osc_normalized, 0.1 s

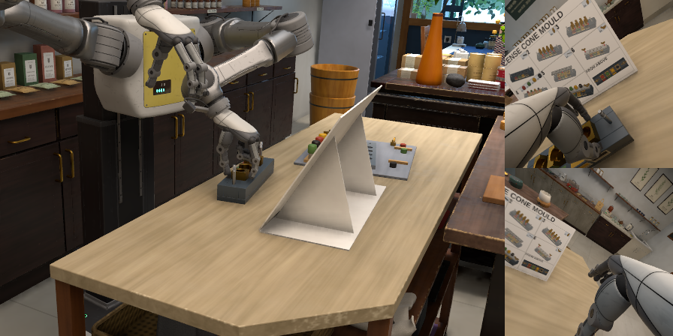R 561 -451 1144, 0 0 -100, 100 0 0, 104, tips 9 -10 133, 25 112 135, 6 113 135, -11 113 131. L 523 -188 900, 0 0 -100, -94 -33 0, 29, tips 13 -20 134, 16 -82 136, 7 -48 73, -11 -46 64. Base. Camera 1300 -1254 1337, -54 78 -31, 81 58 4

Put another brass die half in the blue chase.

[0.000, 0.000, 0.000, 0.000, 0.000, 0.000, -1.00, 0.000, 0.000, 0.000, 0.000, 0.000, 0.000, 0.000, 0.000, 0.000, 0.000, 0.000, 0.000, 0.000, 0.000, 0.000, 0.000, 0.000, 0.000, 0.44, 0.000, 0.000, 0.000, 0.000, 0.000, 0.000, -0.003, 0.002, 0.015, 0.000, 0.002, 0.010, 0.000, 0.000, 0.000]
